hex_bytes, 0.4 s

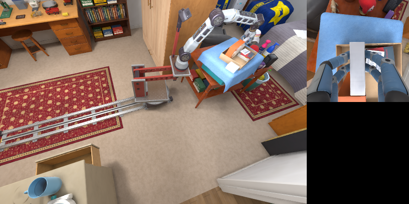R 992 842 1227, 25 94 21, 65 0 -76, 21, tips 18 -19 146, 18 18 146, -18 18 146, -18 -19 146. Base. Camera 1905, 2 87 49, 100 -2 0

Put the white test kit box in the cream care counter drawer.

8EC7FA592800800800F3F800800800800800800800800800800800800800800800
